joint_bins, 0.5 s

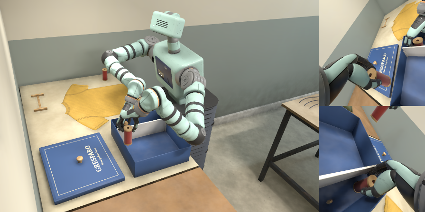R joints 103 11 -80 94 79 -91 108, 428 189 75, -1 -2 -100, 87 50 -2, 41, tips 13 13 105, 18 67 106, 3 67 105. L joints 42 63 18 102 127 -129 35, 498 389 217, 0 0 -100, -81 58 0, 28, tips 14 -19 105, 18 -59 105, 4 -61 105. Torso joints 172. Base. Camera 846 1207 923, -43 -72 -55, -88 46 8

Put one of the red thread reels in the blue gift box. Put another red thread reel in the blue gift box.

135 131 133 130 138 123 128 135 128 128 128 128 128 128 128 129 128 128 128 128 128 128 128 128 40 128 128 128 128 128 128 128 128 128 128 128 128 128
